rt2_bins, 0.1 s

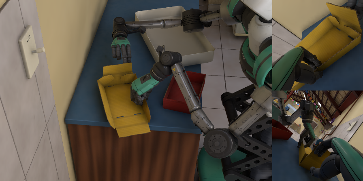R 574 -128 58, -6 71 -70, -6 70 72, 36, tips 15 21 124, 24 72 125, 7 72 125, -10 40 66, -21 39 59. L 520 40 18, -1 0 -100, -99 -13 1, 0, tips 15 -38 124, 23 -50 124, 5 -48 123, -10 -42 56, -22 -42 51. Base. Camera 554 1112 981, -1 -76 -65, -100 2 -1

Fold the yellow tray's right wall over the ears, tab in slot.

0 128 130 128 128 128 128 160 128 128 128 128 128 128 128 128 128 128 128 128 128 128 128 128 128 128 129 127 127 255 128 128 128 128 128 128 128 128 128 128 128 128 128 128 128 128 128 128
